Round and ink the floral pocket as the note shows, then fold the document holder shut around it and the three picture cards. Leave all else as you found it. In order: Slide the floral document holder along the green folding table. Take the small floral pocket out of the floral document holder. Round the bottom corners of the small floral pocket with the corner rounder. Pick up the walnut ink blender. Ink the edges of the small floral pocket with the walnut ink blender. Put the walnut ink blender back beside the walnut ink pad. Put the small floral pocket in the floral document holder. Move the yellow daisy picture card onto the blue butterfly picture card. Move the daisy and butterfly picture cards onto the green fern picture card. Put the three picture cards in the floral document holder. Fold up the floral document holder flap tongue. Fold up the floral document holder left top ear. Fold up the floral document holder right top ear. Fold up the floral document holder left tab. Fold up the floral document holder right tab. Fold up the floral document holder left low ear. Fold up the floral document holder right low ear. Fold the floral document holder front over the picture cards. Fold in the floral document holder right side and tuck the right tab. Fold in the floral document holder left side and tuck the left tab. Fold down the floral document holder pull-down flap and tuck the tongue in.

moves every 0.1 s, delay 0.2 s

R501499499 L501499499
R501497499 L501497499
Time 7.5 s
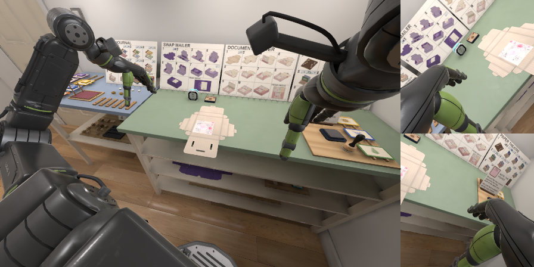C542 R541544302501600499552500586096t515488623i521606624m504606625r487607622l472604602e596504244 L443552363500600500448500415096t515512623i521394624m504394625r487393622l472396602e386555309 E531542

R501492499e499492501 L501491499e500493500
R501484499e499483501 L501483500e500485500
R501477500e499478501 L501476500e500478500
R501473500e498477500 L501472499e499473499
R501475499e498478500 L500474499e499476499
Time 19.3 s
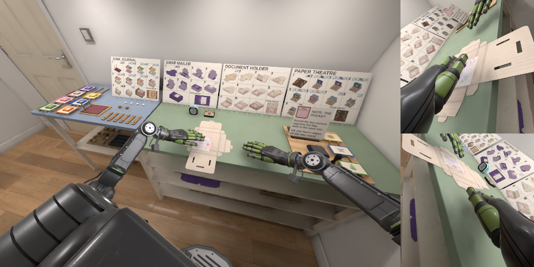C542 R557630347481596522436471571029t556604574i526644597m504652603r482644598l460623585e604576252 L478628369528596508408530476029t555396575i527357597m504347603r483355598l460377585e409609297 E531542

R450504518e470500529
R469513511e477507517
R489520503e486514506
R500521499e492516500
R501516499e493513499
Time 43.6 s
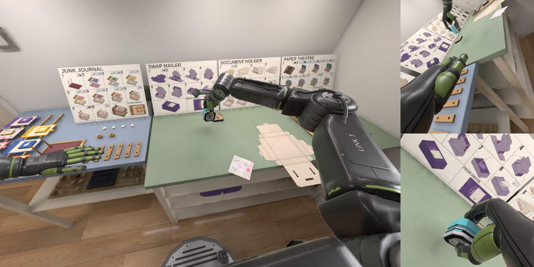C544 R510597387500600501476499597033t515522624i524571625m506570625r490542557l478542551e583545318 L385608314524596517420529447030t555396575i527357597m504347602r482355597l460377585e374594230 E488544

R530484453499502500500e537493475
R526487460499502500500e530495477
R515492478
hold
hold
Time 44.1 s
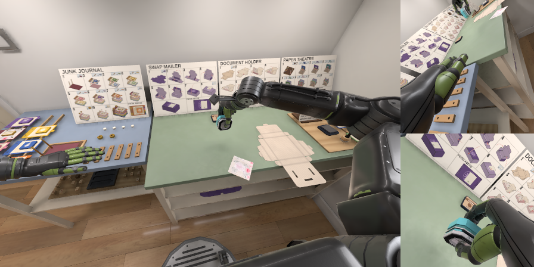C544 R524590364500600501480499598033t515522624i523571626m506570625r490542556l478542551e600543307 L385609314524596517420529447030t555396575i527357597m504347602r482355597l460377585e374594230 E488544

hold
hold
hold
R501498498
hold
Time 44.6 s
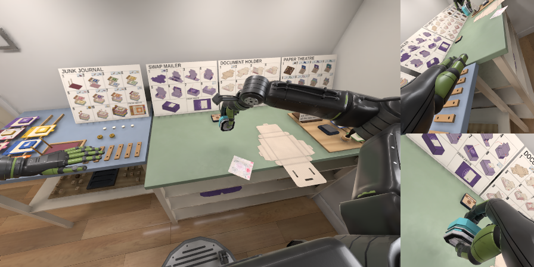C544 R524590364500600500479500598033t515522624i523571626m506570625r490542556l478542551e600543306 L385608314524596517420529447030t555396575i527357597m504347602r482355597l460377585e374594230 E488544

hold
R500499499
B496496499
B487489498
B476479497
R506497496 B466471496
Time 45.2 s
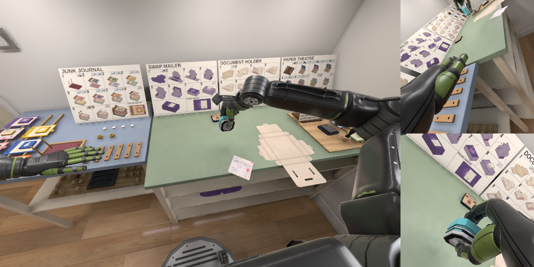C544 R524590363500600500479500598033t515522624i523571626m506570625r490542556l478542551e602543305 L385609314524596516420529447030t555396575i527357597m504347602r482355597l460377585e377594228 E488544

B458465494
B454462493
B453461493
B455462494
B459465494
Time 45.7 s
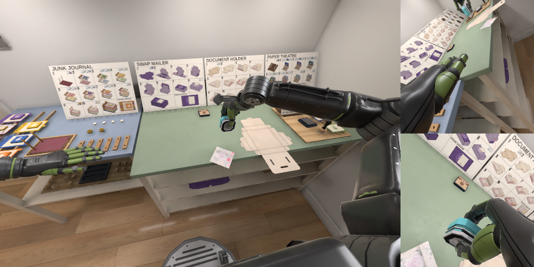C544 R524589363500600500479500598033t515522624i523571626m506570625r490542556l478542551e602543304 L385608314524596517420529447030t555396575i527357597m504347602r482355597l460377585e377594228 E488544

B466471495
B475479497
B486488498
hold
hold
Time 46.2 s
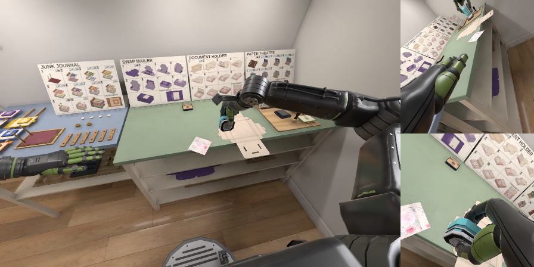C543 R524589364500600500479499598033t515522624i523571626m506570625r490542556l478542551e598543307 L384608315524596517420529447030t555396575i527357597m504347602r482355597l460377585e373594231 E488544

hold
Rt500508499m500494498r500501500
hold
hold
hold
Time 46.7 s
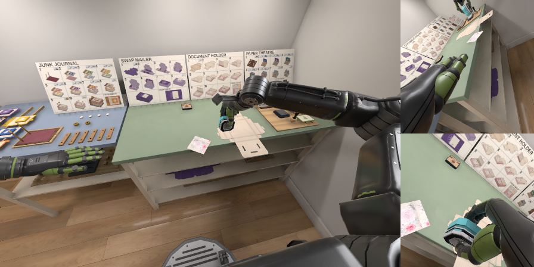C544 R524590364500600500479500598034t515522624i523571626m506570625r490543556l478542551e600543306 L385609314524596516420529447030t555396575i527357597m504347602r482355597l460377585e375594230 E488544

hold
hold
hold
R487505491502489505500 L515501506500502500500
R474512483504478510500 L528503514500504500500
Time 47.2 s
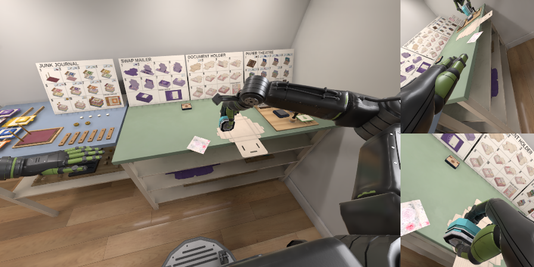C544 R524590364500600500479500598034t515522624i523570626m506570625r490543556l478542551e600543306 L385608314524596516420529447030t555396575i527357597m504347602r482355597l460377585e374594230 E488544

R470515479505475513500 L534504518500506500500
R470513478506476514500 L534503518501506500500
R469511475507477516500 L534504518501505500500
R470508473508478517500 L533504517500505500500
R471506473510480519500 L533504517500505500500
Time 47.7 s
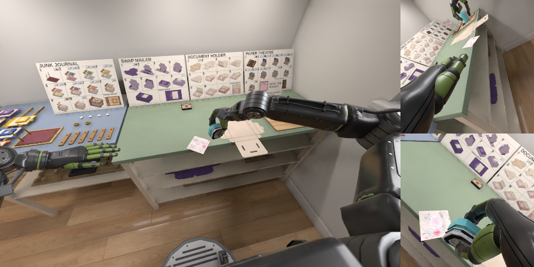C544 R509596355480598504446485583034t515522624i523570626m506570625r490543556l478542551e604551303 L399611322525596514416529454030t555396575i527357597m504347602r482355597l460377585e379598240 E488544

R472505474511483520500 L533504517501505500500
R476504475512486522500 L533504517501506500500
R479502477513488522500 L532504517500506500500
R485501481512492519500 L528503514500504500500
R491500487510496516500 L522502511501503499500
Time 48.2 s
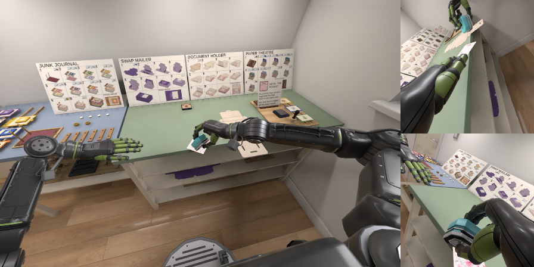C544 R493599342445583511435449557034t515521624i523570626m506570625r490543556l478542551e607565297 L417614332526596512412529463030t555396575i527357597m504347602r482355597l460377585e386601252 E488544

R493501490510499515500 L519502509501503500500
R496502492510501514500 L519502510500503500500
R499503493510502514500 L520502511500503500500
R501503495510504514500 L520502510501503500500
R504505496511506515500 L522503511501504500500
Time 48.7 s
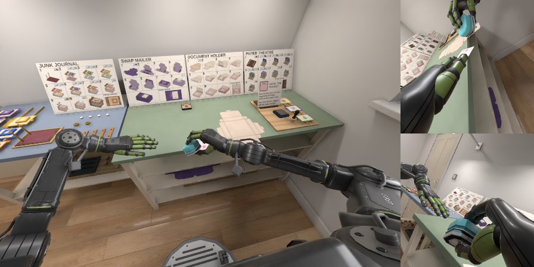C544 R488599336423560522451423541034t515521624i523570626m506570625r490543556l478542551e605591284 L428616338527596510410529468030t555396575i527357597m504347602r482355597l460377585e392602260 E488544

R509508497513510516500 L526503513500504500500
R514512498514514516500 L529504515500504500500
R520516499515518514500e455546431 L532504516501505500500
R524520499514521512500e450536433 L532504517501506500500
R526524498513523510500e449525440 L532504518500506500500
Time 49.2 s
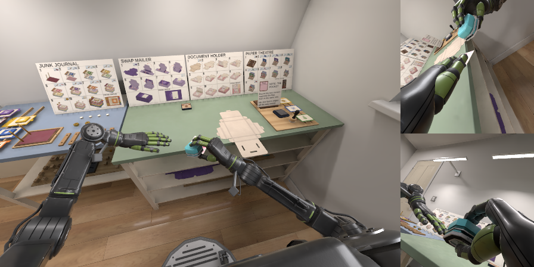C544 R492602336417529547481405526034t515521624i523570626m506569625r490543556l478542551e589618254 L442618346528596508407529475030t555396575i527357597m504347602r482355597l460377585e400601270 E488544

R527525496512524507500 L533504518500505500500
R528527494511524505500 L533504517501505500500
R527527492511524502500e467504470 L533504516501505500500
R525526490509524500500e479501480 L532504517501505500500
R522522490507521499500e486500487 L529504515500504500500
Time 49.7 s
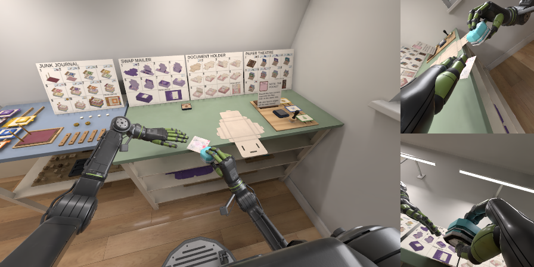C544 R508615336443504582501400506034t515521624i523570625m506569625r490543556l478542551e566626229 L460621355528596505405529486030t555396575i527357597m504347602r482355597l460377585e413597282 E488544

R512512494504512500500 L517501508500502500500
hold
hold
hold
hold
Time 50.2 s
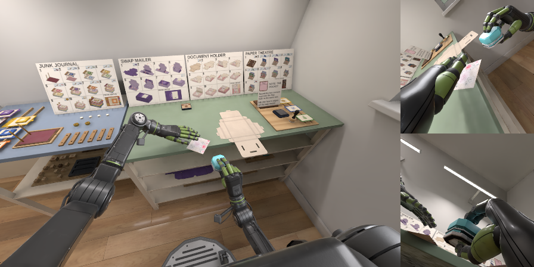C544 R516622333464497593501400498034t515521624i523570625m506569625r490543556l478542551e561626225 L469622360529596504405529490030t555396575i527357597m504347602r482355597l460377585e420594287 E488544

hold
R499498500
hold
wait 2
L499513501
L499526502
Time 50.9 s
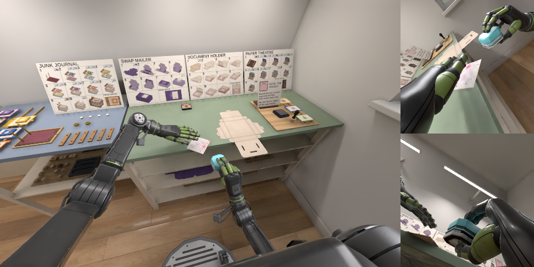C544 R516622333464497593501400498034t515521624i523570625m506569625r490543556l478542551e561626225 L469622360529596504405529490030t555396575i527357597m504347602r482355597l460377585e420594287 E488544

L500528501
L500523500501499500500
L500518499
L499514499
L499508499500500500500
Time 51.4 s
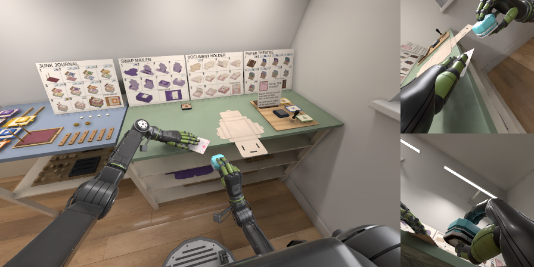C544 R516622333464497593501400498034t515521624i523570625m506569625r490543556l478542551e561626225 L469634361529596504405529489030t555396575i527357597m504346602r482355597l460377585e423596287 E488544

hold
L500504499m501504505r500502502
Li500503503m501505505r500502503
R498499500 Lm501505506
R489499502e499502506 Li500503503m501506506
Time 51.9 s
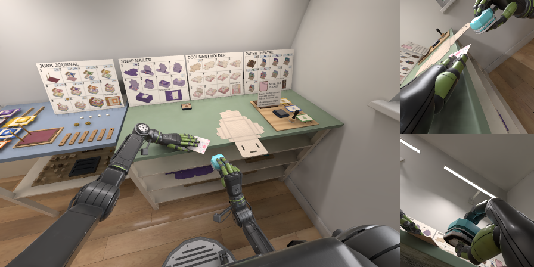C544 R516622334464497593501400498034t515521624i523570625m506569625r490543556l478542551e561626225 L469636362531595505406532490032t555396575i527355595m504344599r482354596l460377585e423597287 E488544

R479499503e498503510 Li500503504m500506507r500503503
R476499505e497504513 Lm500506507
R477499506e496504515 Lm500507507
R482499509e498504517 Lm501507507r500502503
R487500511e500503517 Li500503504m501507508
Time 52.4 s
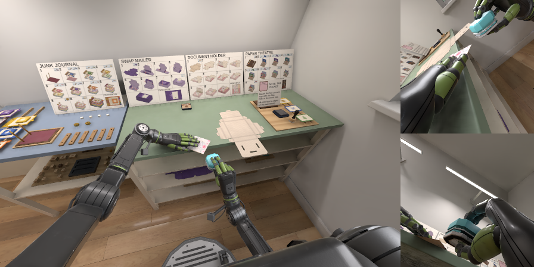C544 R508622335464497593501400497034t515521624i523570625m506569625r490543556l478542551e560627231 L469636362532595505406532490031t555396575i527356596m504345600r482355597l460377585e423597287 E488544

R493499507
hold
Li500502502m500508508r500502502
R500499500 Li500502501
Lm500508508r500502502
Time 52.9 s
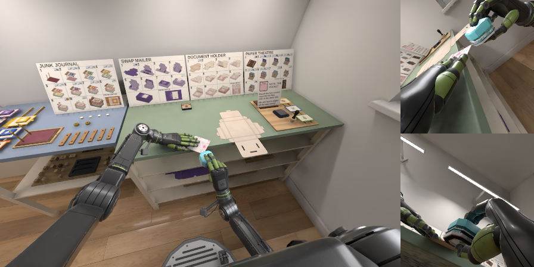C544 R503622339464497593501400497034t515521624i523570625m506569625r490543556l478542551e560628235 L469636362532595506406533490030t555396575i527356597m504346601r482355598l460377585e423597287 E488544

R499499502500499500500 Li500503502
R497499504 Lm500508509
R497499505499499500500 Lr500502501
R497499505 Li499503503
R499499503
